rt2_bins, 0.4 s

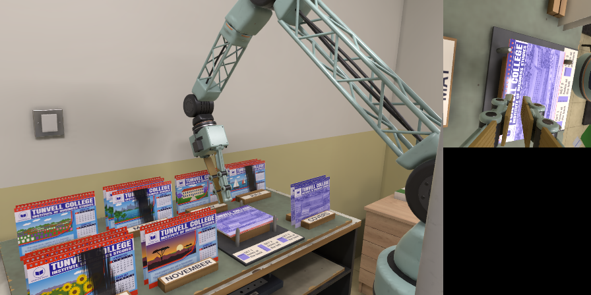R 662 59 117, -46 0 -89, -89 0 46, 16. Camera -147 731 498, 76 -62 -20, -63 -78 2

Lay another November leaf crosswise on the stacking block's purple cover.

0 109 171 152 127 120 128 242
